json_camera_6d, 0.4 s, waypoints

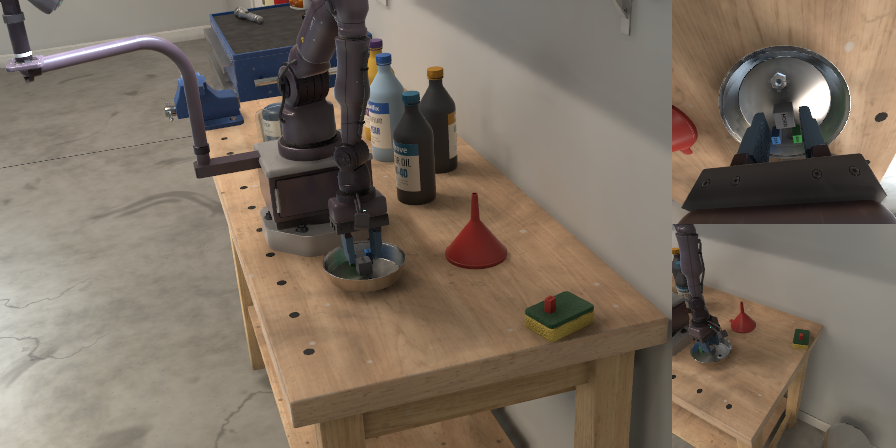R 48 49 1594, 12 93 35, -96 19 -18, 37. Camera 793, -9 -90 -43
{"arm": {"position": [0.048, 0.049, 1.594], "rotation": [0.240, 0.318, -0.917, -0.964, 0.193, -0.185], "gripper": 0.037}}

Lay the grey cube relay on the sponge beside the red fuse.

{"arm": {"position": [0.050, 0.071, 1.605], "rotation": [0.244, 0.317, -0.916, -0.963, 0.188, -0.192], "gripper": 0.037}}
